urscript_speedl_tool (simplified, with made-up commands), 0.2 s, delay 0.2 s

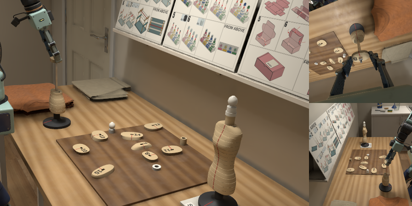R -364 345 1455, 33 93 18, -49 0 87, 61. Base. Camera 634, 2 33 94, 100 -7 0

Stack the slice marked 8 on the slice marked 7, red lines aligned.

speedl(in_tool([0.066, 0.000, 0.162, 0.00, 0.00, 0.00]), a=5)
rq_move(150)
set_base([0.000, 0.000, 0.00])
